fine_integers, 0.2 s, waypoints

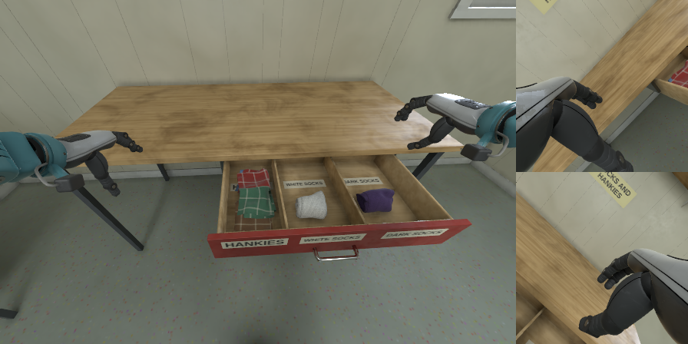R 595 -359 983, 49 8 -87, 85 15 50, 59, tips 15 10 124, 21 84 125, 4 84 125. L 517 303 932, 26 -3 -96, -96 8 -26, 96, tips 15 10 123, 21 -104 125, 4 -105 125. Base. Head 0 45. Camera 210 1 1226, 71 0 -71, 0 -100 0
59497,-35900,98307,17687,21008,5578,5947,1484,965,12435,2130,8431,12539,391,8392,12500,51740,30319,93228,-19983,21712,-2995,9600,1518,1038,12343,2110,-10449,12465,406,-10486,12518,0,0,0,-12,7843

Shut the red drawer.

59556,-35999,98224,17686,21016,5616,5994,1494,940,12434,2126,8452,12539,396,8486,12503,51808,30219,93223,-19985,21711,-2946,9582,1513,1070,12333,2108,-10355,12560,406,-10458,12458,-975,872,407,-24,7843
